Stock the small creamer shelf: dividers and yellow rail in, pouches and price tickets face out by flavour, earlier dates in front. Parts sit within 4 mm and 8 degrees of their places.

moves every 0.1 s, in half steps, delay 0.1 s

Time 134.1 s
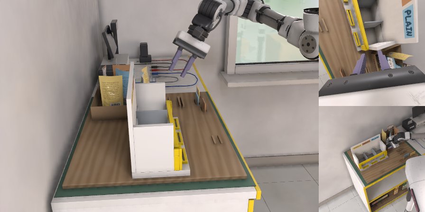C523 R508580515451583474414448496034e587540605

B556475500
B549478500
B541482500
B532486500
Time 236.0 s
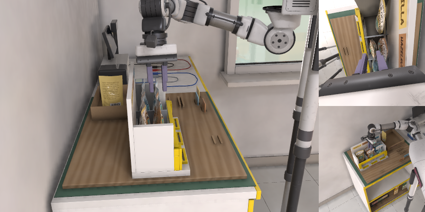C523 R497578472503598482401500483026e522535569

R467420572521452497500
R461430582522448501505
R454446592523446502500
R449460599524446504500
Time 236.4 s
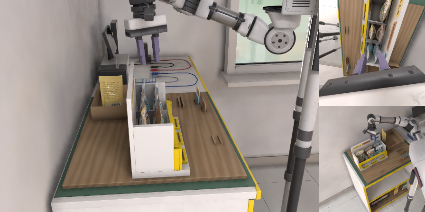C523 R491561486508600497412505452031e524528567

R443482601524446509500
R439502601523444511500
R437524597521444512500
R436540591519444513503
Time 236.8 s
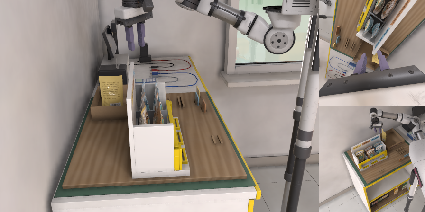C523 R478557509498599516440512421031e526525574

R436554580518446516500
R438566571517446517500
R437574558514450516500
R438576547511454515500
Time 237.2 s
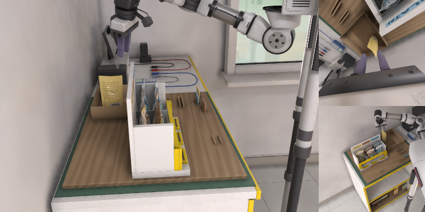C523 R466567523481595523469517406033e528529583

R445562528507464515500
R456546514505474511500
R476524505
R492510502501496502500
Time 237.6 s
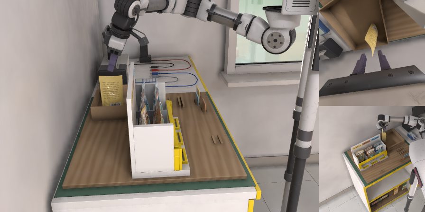C523 R454580530466591522493521402034e528535590

hold
R500498500
R500498500499500498500
R501502502495500489500
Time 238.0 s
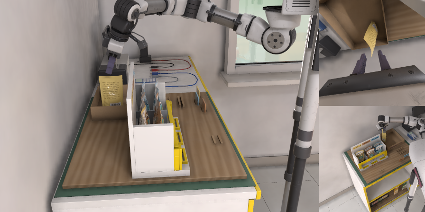C523 R453581530465591522495521402034e528536590

R501506502491500480500
R500510504487500473500
R500512504487500467500
R501510506485500463500
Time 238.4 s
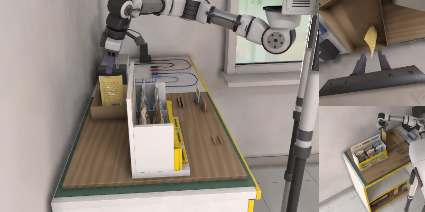C523 R453582531479597515498515401034e526539588

R501508506485500463500
R501508506485500463500
R503510505486500465500
R502524504488500475500
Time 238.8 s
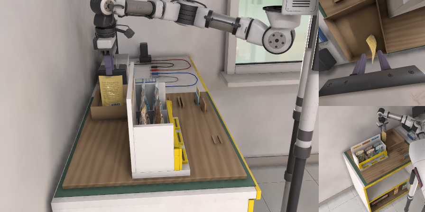C523 R453584532506600505501505400034e522543580

R501538502492500484497
R499554503
R499564503
R501560502500500500500
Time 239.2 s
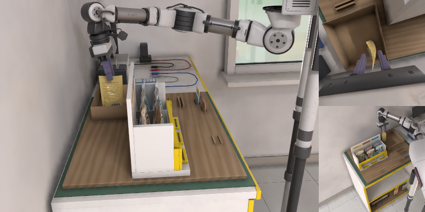C523 R453593533517599500501500400031e521549579

R501544502
R500524500
hold
hold
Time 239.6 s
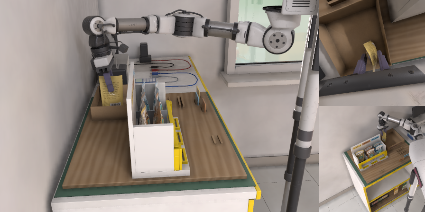C523 R453601533517599500501500400031e520552580

R500500500500500500497
hold
hold
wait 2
R500500500500500500497
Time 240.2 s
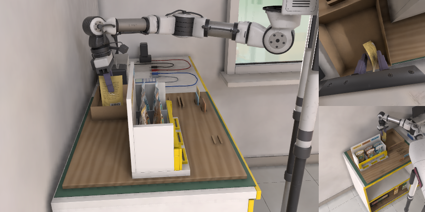C523 R454601533517599500501500400028e520553580

hold
R500500500500500500497
hold
R500500500500500500497
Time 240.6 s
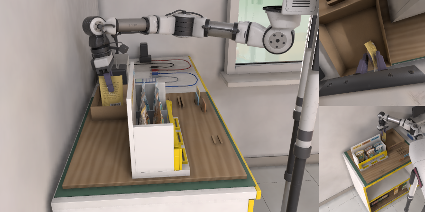C523 R454601533517599500501500400023e520553580

hold
R500500500500500500497
hold
R500500500500500500497
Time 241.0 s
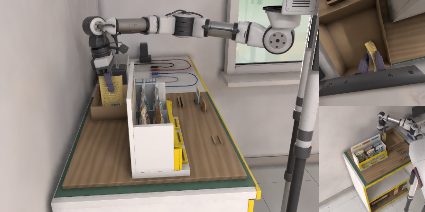C523 R454601533517599500501500400019e520553580

hold
R500500500500500500497
hold
R500500500500500500497
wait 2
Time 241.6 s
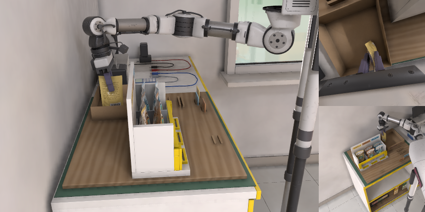C523 R453601533517599500501500400015e520553580

hold
R500500500500500500497
hold
hold
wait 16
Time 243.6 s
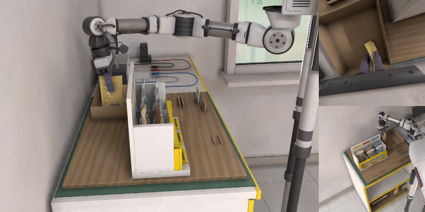C523 R453601533517599500501500400013e520553580

hold
hold
hold
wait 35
R499474498
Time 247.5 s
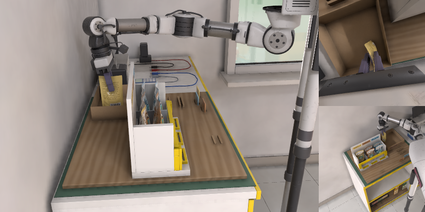C523 R453601533517599500501500400013e520553580

R501444497
R505412497e506446489
R513398499e510428489
R534398488e518430505
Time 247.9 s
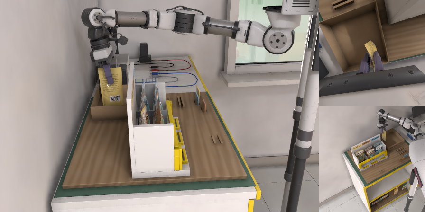C523 R454591533517599500501500400013e521547579

R558408478e521444521
R579424470e524454533
R587434464499504498500
R593442457499516498500
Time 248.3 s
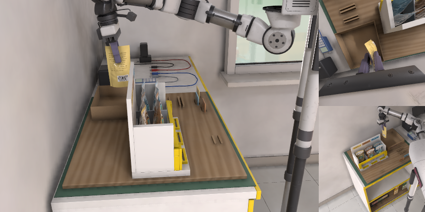C523 R467570528517599500501500400013e527532584

R594448452500528500500
R595454447500538500500
R594456441499542498500e517474514
R591460436499544498500
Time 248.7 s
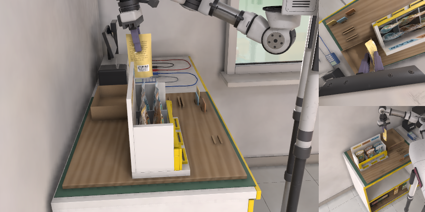C523 R487560518516599497480500402013e531525589

R589466430499544498500
R586470425499546498500e508474488
R581472418500548500500e494494477
R571478410498550501500e481506460
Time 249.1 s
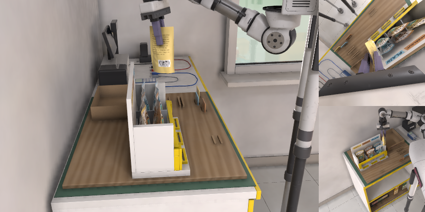C523 R503553506515599493454500411013e533520588

R561482403498548501500e479502446
R546488395498548501500e478500429
R532494388500548500500e477504416
R509506386499548498500e472518403
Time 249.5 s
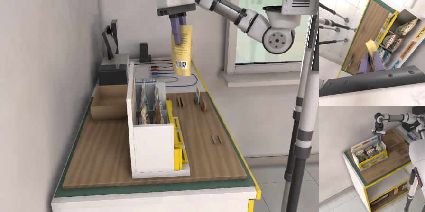C523 R516549486511599488426500432013e530520577

R486514385499548498500e481512401
R463522392498546501500e489508406
R447526401499544503497e498502410
R434534414499540503500
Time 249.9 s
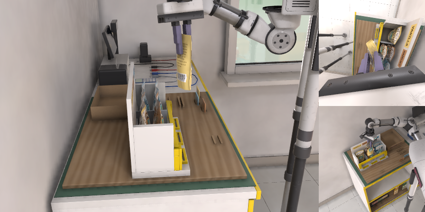C523 R515552462507599485408501461013e526523556

R429540427498536501500
R442552450498526501500
R461564474499516503500
R481578491499508503500
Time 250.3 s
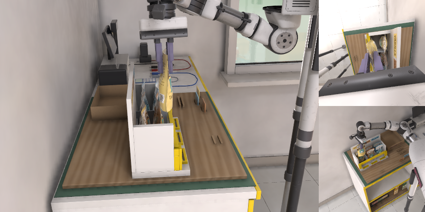C523 R502560447503599483401501485012e525526541

R494588501
R499594503
R499592503
R498580501
